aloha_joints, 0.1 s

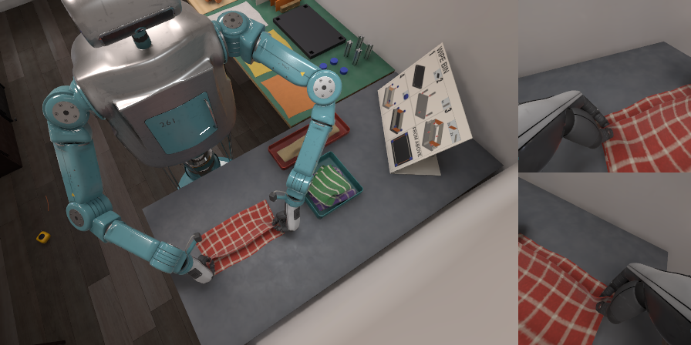R joints 37 28 -42 86 44 -73 42, 480 -148 793, -38 31 -87, 92 1 -40, 0, tips 14 42 122, 17 52 125, 6 45 63. L joints 86 31 -125 83 81 -20 75, 490 108 795, -34 -50 -79, -92 -1 40, 0, tips 14 -44 123, 17 -53 125, 6 -45 63. Torso joints 334. Base. Camera 719 -42 1781, -40 19 -90, 52 86 -5
[1.499, 0.548, -2.184, 1.456, 1.421, -0.351, 1.315, 0.00, 0.014, -0.044, 0.123, 0.017, -0.053, 0.125, 0.006, -0.045, 0.063, 0.641, 0.489, -0.738, 1.506, 0.773, -1.275, 0.739, 0.00, 0.014, 0.042, 0.122, 0.017, 0.052, 0.125, 0.006, 0.045, 0.063, 0.334, 0.000, 0.000, 0.000]

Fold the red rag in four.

[1.477, 0.542, -2.159, 1.419, 1.477, -0.363, 1.245, 0.00, 0.018, -0.063, 0.113, 0.021, -0.031, 0.113, 0.006, -0.044, 0.064, 0.655, 0.476, -0.739, 1.469, 0.778, -1.267, 0.721, 0.00, 0.018, 0.061, 0.113, 0.021, 0.030, 0.113, 0.006, 0.045, 0.063, 0.333, 0.000, 0.000, 0.000]
